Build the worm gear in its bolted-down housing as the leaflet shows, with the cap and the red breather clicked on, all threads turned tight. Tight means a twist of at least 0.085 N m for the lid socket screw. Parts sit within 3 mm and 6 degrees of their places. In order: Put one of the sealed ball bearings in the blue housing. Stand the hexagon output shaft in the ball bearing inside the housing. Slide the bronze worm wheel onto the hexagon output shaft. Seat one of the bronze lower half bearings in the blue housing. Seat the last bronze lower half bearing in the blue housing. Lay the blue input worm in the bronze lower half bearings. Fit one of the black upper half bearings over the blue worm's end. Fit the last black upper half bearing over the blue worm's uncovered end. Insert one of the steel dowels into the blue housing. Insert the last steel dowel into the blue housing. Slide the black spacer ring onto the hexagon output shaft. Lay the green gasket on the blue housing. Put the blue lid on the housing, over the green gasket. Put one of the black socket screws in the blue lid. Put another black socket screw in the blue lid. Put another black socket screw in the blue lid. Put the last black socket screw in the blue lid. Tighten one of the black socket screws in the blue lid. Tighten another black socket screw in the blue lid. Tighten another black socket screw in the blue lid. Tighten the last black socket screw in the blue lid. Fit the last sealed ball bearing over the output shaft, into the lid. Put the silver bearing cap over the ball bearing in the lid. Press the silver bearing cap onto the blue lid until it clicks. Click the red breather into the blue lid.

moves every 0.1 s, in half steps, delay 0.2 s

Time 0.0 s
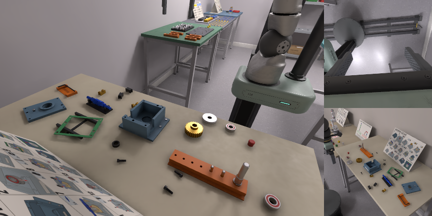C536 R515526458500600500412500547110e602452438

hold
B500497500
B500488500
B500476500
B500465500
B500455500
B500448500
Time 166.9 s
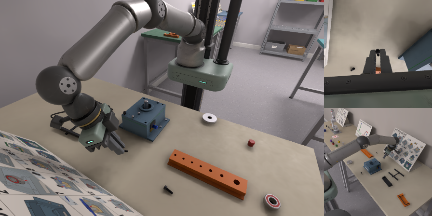C536 R474594332537592510495491599008e489517403

R527468540519520569500
R525466540515520570500e616438500
R527466538513520569500
R527464538511520571500
R530464537508518572500
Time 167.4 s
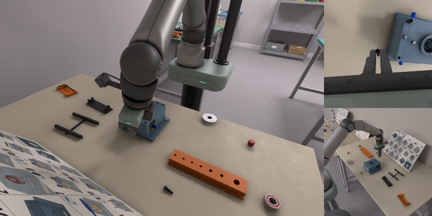C536 R482585344473593527529481594008e524489404

R529470535505516569500
R526480530503512562500
R517502518502506540500
R508522507501502517500
R500524500
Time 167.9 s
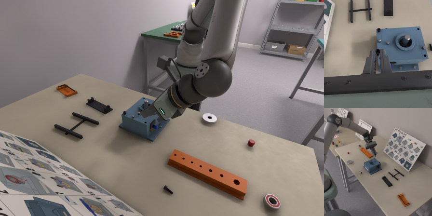C536 R489579352434566536546499589008e548488403

R500514500
R502506501
hold
hold
hold
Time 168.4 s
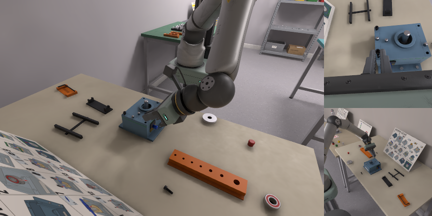C536 R489583353431563536547500588008e551492401

R500506500
R500510500502502501500
R500512500
R500512500
R500510500
R500510500
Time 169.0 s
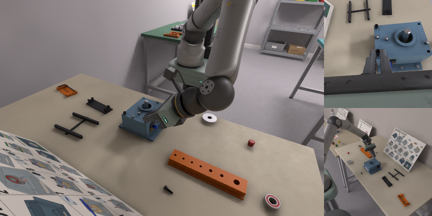C536 R489584353431562537548500588008e551493400

hold
R500502500
hold
hold
R500500500500500500510
R500500500500500500508
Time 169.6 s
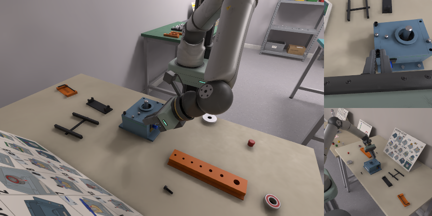C536 R489586353431562537547500588008e551494399

hold
hold
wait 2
R500488500
R501474498499500497500
R504456489493500489500
